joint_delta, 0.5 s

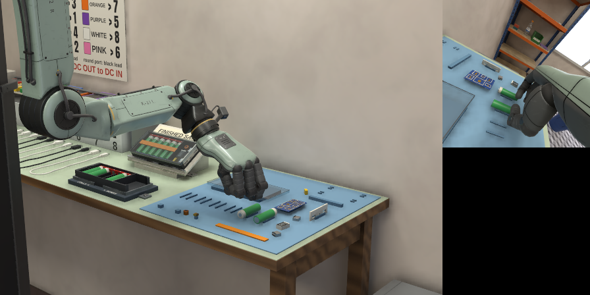R joints -61 -5 96 -44 -87 95, 395 263 40, 15 5 -99, 85 -52 11, 6, tips 23 39 129, 24 74 131, 8 53 89, -13 48 80. Torso joints 800. Camera 739 -1201 596, -25 93 -28, 96 26 0

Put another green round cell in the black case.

R497526424497531541503t499498500i499502500m500500499r500500499
